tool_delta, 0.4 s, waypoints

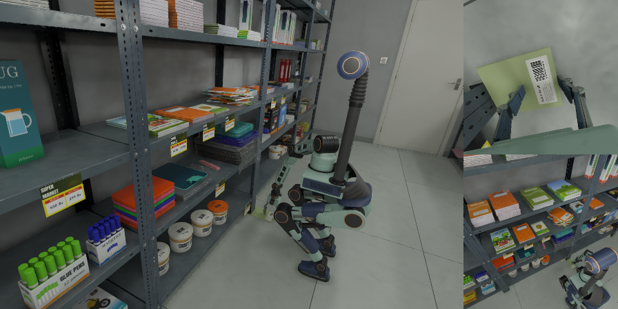R 381 1239 1769, -9 99 5, 87 10 -47, 82. Base. Camera 1263, 2 38 93, 100 -5 0

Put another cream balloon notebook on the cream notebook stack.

R500494479501500500499 B500500500
